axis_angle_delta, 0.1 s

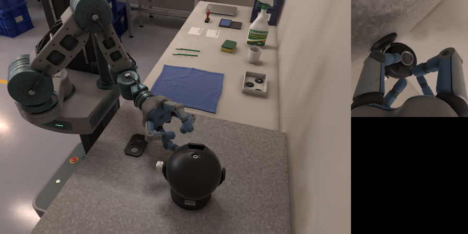R 232 548 107, 56 82 -9, -8 16 98, 63, tips 0 -41 158, 21 0 124, 0 41 157, -21 0 124. Camera 687 641 594, -72 -19 -66, -28 96 3

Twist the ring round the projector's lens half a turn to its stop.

position: 0.4 0.6 -0.4; gripper: 6.3; thumb: 0.0 -0.1 0.0; index: 0.0 0.0 0.1; middle: 0.0 0.0 0.0; ring: 0.0 0.0 0.1
